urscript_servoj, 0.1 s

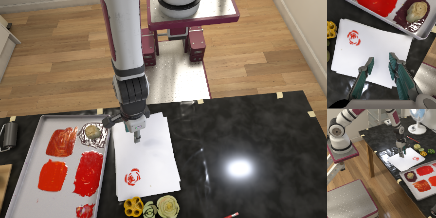R joints 21 48 1 112 141 -13 86, 697 -206 859, 12 -18 -98, -93 -38 -5, 38. Torso joints 479. Camera 885 -84 1422, -43 -2 -90, 7 100 -6
servoj([0.3613, 0.8340, 0.0172, 1.9500, 2.4597, -0.2238, 1.4962])
rq_move(173)
set_torso([0.479])

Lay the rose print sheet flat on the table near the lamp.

servoj([0.4536, 0.8828, 0.2209, 1.8690, 2.5000, -0.3867, 1.5821])
set_torso([0.480])
